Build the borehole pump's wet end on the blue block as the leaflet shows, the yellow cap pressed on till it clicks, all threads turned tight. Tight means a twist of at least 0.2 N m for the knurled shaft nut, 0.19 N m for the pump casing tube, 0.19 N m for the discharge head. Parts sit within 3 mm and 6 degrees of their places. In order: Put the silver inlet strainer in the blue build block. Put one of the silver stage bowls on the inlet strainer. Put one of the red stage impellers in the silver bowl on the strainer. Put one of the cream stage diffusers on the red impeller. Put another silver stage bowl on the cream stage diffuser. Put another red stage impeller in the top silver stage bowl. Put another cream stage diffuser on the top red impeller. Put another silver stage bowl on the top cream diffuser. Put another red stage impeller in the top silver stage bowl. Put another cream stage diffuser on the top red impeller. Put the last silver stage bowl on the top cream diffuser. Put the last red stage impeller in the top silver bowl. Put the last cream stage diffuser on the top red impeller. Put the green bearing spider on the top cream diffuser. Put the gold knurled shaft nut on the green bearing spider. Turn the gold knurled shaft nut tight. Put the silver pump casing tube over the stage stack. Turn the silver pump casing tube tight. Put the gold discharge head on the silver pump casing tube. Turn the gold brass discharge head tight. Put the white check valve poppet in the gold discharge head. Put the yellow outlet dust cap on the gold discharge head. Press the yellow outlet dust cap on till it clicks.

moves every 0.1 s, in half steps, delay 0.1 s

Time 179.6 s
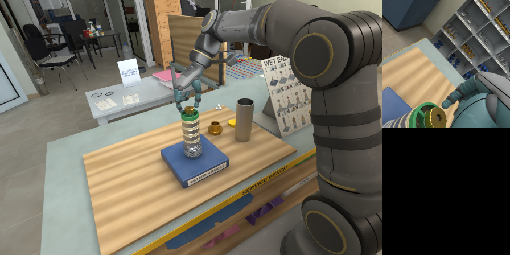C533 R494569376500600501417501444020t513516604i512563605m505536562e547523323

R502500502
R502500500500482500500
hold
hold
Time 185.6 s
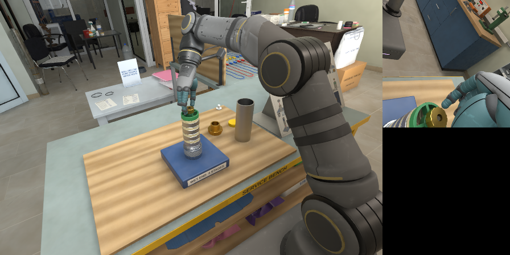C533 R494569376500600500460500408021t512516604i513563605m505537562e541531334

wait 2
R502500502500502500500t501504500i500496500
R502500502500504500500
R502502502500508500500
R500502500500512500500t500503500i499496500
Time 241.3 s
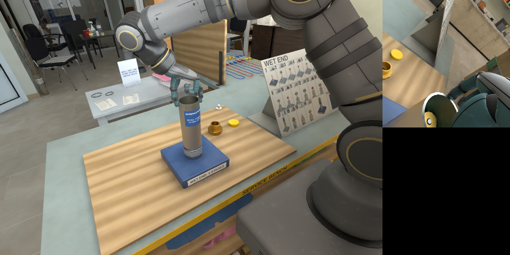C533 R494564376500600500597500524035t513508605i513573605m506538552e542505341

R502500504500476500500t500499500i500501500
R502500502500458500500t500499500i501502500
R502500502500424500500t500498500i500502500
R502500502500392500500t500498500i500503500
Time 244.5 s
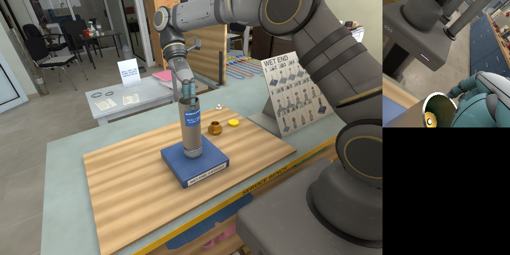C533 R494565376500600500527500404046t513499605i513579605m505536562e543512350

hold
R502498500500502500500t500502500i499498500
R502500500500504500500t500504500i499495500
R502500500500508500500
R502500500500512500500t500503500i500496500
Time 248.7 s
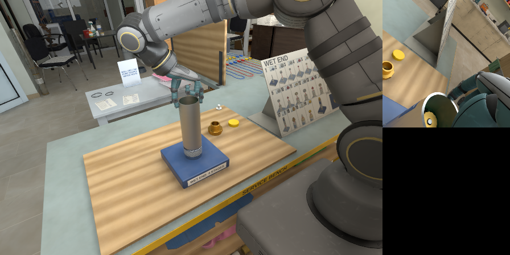C533 R494565376500600500596500528037t512505604i512573605m506537553e543504341

R502498502500390500500t500498500i501502500
R502498500500366498500t500494500i500506500m500500502
R502498500500356498500i500505500m500500505
R502498500500352498500t501497500m500498506
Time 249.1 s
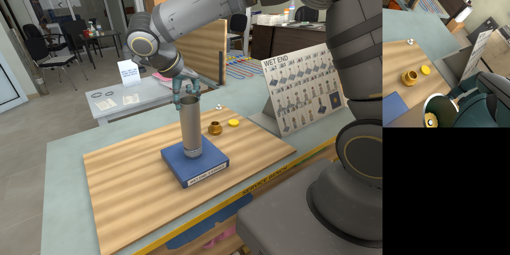C533 R494565376499600500570501572042t511502604i513576605m506537553e551497334

R502500500500352500500m500499506
R502500500500360500500m500500505
R502500500500368500500
R500498502502380502500
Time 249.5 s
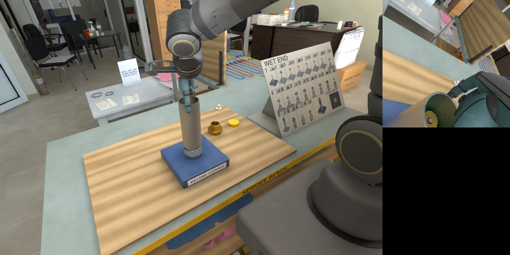C533 R494565375501600498496502600046t512499604i513580605m506536560e563490316

R498496506502392504500
R498494506504400504500
R500494508502404504500
R500496506502402502500
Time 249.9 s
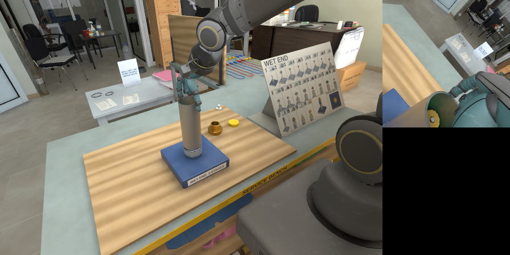C533 R494565375501600498438502578046t512499604i513580605m506537562e566489308

R498498504502398502500
R498498502502390502500
R496498502500376504500
R496498502500362504500
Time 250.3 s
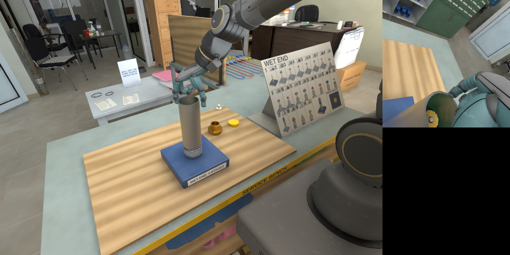C533 R495565376502600500406502534046t512499604i513580605m506537562e566489314

R498498502500354504500
R500498502500350502500
R502498502498350502500
R502500502498350500500
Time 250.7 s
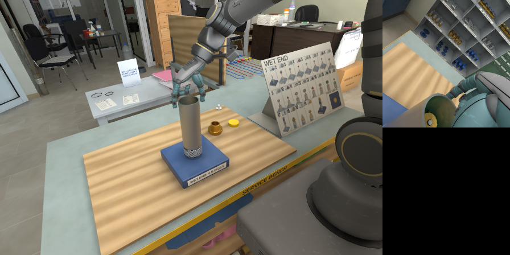C533 R494565376500600501409501458046t512499604i513580605m506537562e560493330

R504500502498350500500
R502500502500352500500
R502500502500352500500
R502500502498374500500
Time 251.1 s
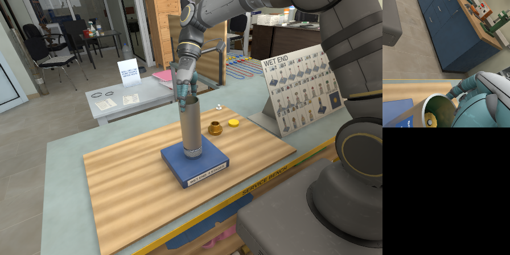C533 R494565376500600500471500404046t512499604i513580605m506537562e551504345

R502498500498416498500
R502498500
hold
hold
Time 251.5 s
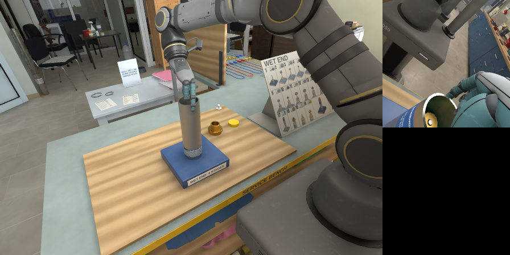C533 R494565376500600500526500403046t512499604i513580605m506537562e543511350

hold
R500500502500502500500t500502500i499497500
R500500502500504500500t500505500i499494500
R500500502500508500500i500494500
R502498500500512500500t500505500i500495500
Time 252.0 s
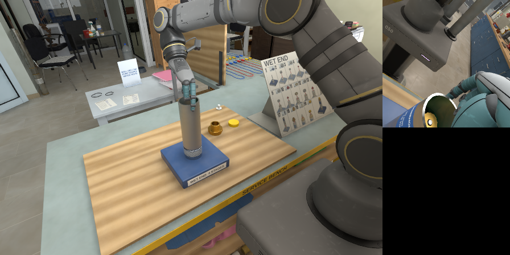C533 R494565376500600500527500404043t512501604i512577605m506537562e543512350

R502498500500524500500t500504500i500499500
R502498500500542502500t500504500
R502498502500576500500i500496500
R502500500500610500500t501510500i501488500m500500498
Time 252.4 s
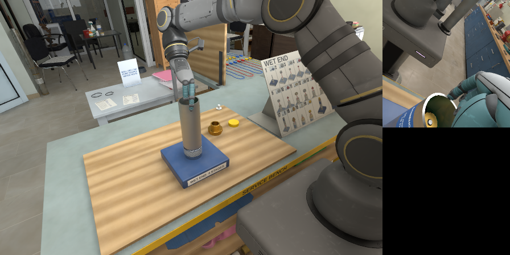C533 R494565376500600500515500401038t512505604i513574605m506537562e544510350

R502498500500634500500t502517499i502481499m500500497
R502498500500644500500t502519498i501480498
R502498502500648500500t503521498i501480498m500500497
R502498502500650500500m500500497
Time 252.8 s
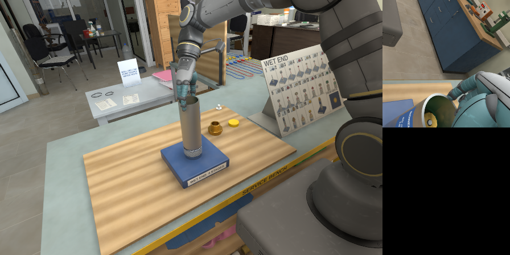C533 R494565376500600500452500412035t511506604i513571605m506537560e554501343

R502498502500650502500
R502500502500648502500m500500497
R504500502500646502500
R504500500500640500500
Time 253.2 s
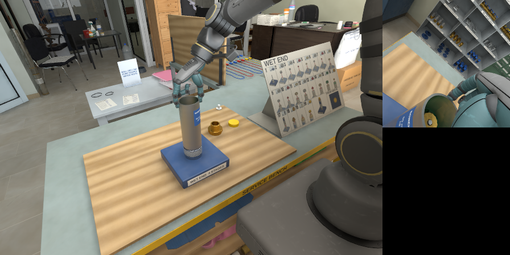C533 R494565376500600500403500476035t512506604i513571605m506537556e562492326

R504500500502628500500m500500498
R502500500502612500500
R500498500502600500500
R500500500502594500500
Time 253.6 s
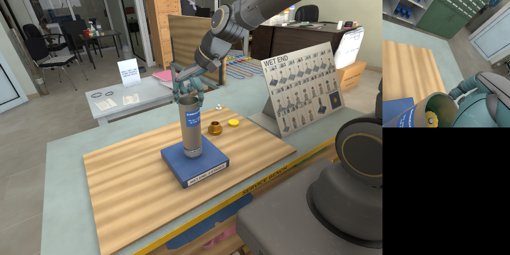C533 R494565376501600499412501547034t512508605i513573605m506537554e567489312

R500500500502592500500
R500500500502592500500
R500500500502600500500
R500500502502616500500t501517498m500501499
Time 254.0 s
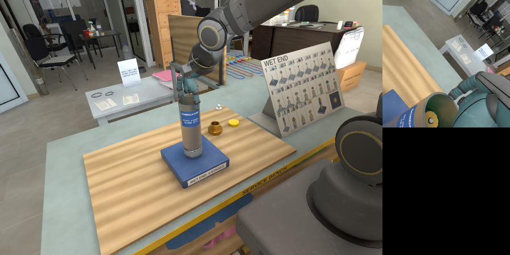C533 R494565376500600499447501585034t512508605i513573605m506537554e566489308

R500498504504634500500
R500498504504644498500
R500498504504650498500
R500498504502650498500i502477497
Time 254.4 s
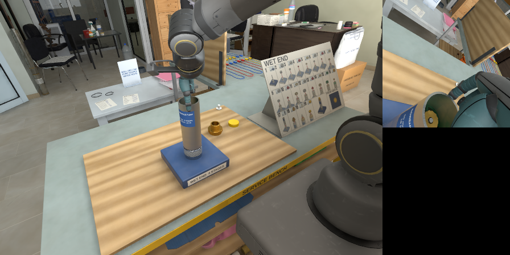C533 R494565375499600498512502599035t512508605i513573605m506538553e561491319

R500498502502650498500e410568602
R502500502500650496500
R502500500500628496500t502520498i501479497
R502498500500584496500
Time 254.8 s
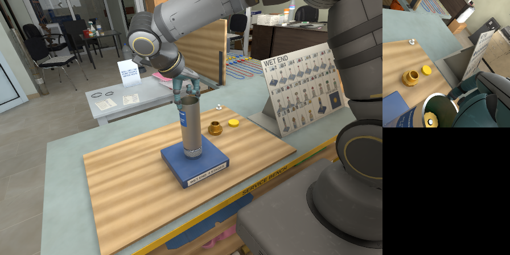C533 R494565376498600500582501558035t511506604i513572605m506538553e548500336

hold
hold
hold
R500498500500502500500
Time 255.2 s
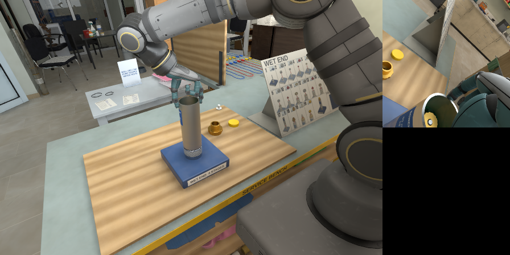C533 R494565376500600500597500525036t512506604i513571605m506538553e542505341

hold
hold
R502498502500496500500t502516499i501484499
R502498502500490500500t501506500i500494500
R502498502500476500500t500499500i500501500
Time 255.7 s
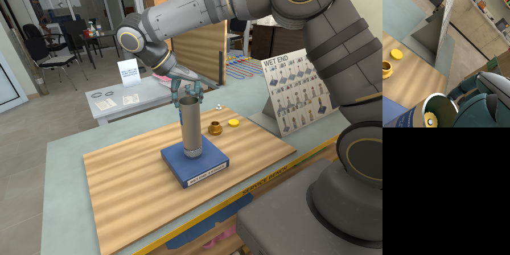C533 R494565376500600500597500524036t512506604i513572605m506538553e542505341

R502498502500458500500i500501500
R500498502500424500500t499498500i500502500
R500500500500390500500t499498500i500502500e562448453
R502500500500366500500t499495500i500505500m500500501
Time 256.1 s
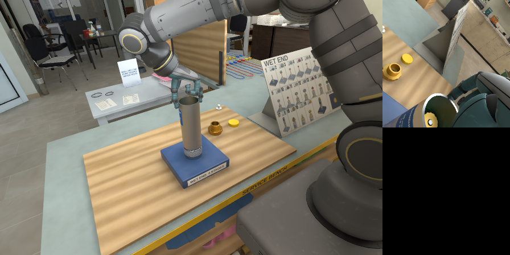C533 R494565376500600500590500544039t512504604i512574605m506538553e545502338

R502498500500356500500t500495500i500506500m500499504
R502498500500352500500i501504500m500498506
R502500498500352498500t501499500i500501500m500499506
R502502498500360500500m500500505
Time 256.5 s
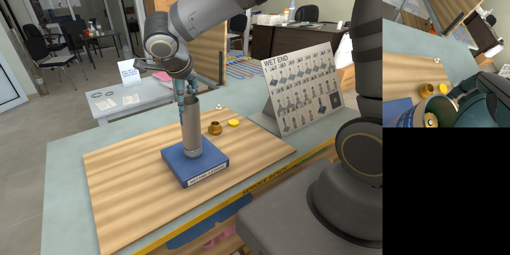C533 R494565376499600499535501594046t512499604i513580605m506537556e558493326

R502500500502368500500m500500504
R500496504502380502500
R500494506502392504500
R500494508502400504500
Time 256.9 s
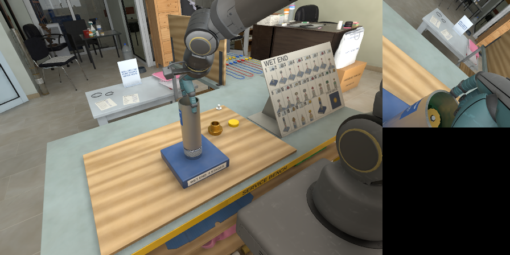C533 R494566375501600498469502595046t512499604i512579605m506536561e565489309

R500496508502404504500
R500498506502402502500
R498498504502400502500
R496498502502390502500
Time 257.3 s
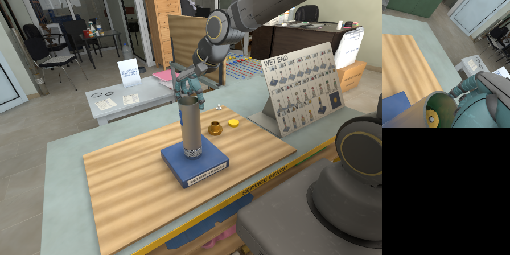C533 R495565376501600499419502559046t512499604i512579605m506536562e567489310

R496496502500376504500
R496496502500362504500
R498498502500354504500
R500500502500350502500
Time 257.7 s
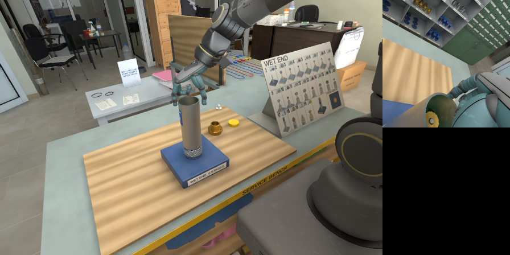C533 R494565376501600500400501498046t512499604i512579605m506536562e564491321

R502500502498350502500
R502500502498350500500
R504500502498352500500
R502500502500352500500
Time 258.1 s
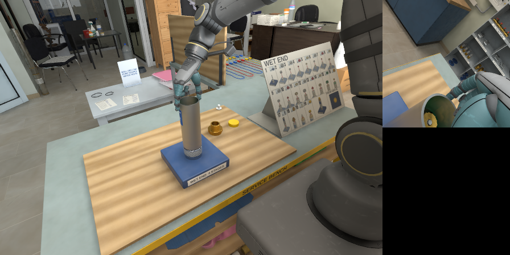C533 R494565376500600500434500425046t512499604i512579605m506536562e556498339

R502500502500352500500
R502498502498372500500
R502498502498416498500
hold
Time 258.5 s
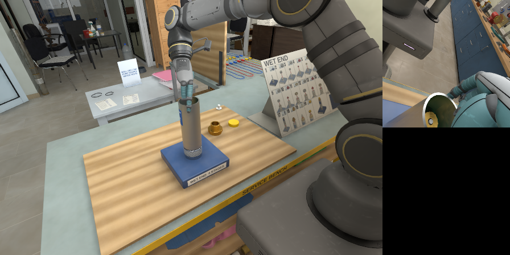C533 R494565376499600500510500400046t512499604i512579605m506536562e546509349

hold
hold
hold
hold
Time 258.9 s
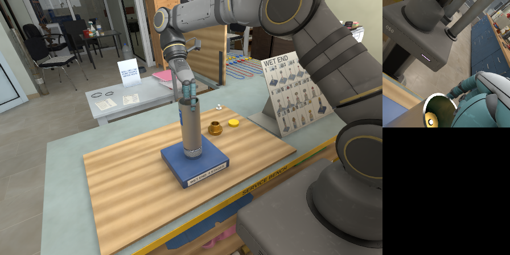C533 R494565376500600500527500404046t512499604i512579605m506536562e543512350

hold
hold
R502498498
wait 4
R500500502500502500500t500505500i500495500
R500500502500504500500
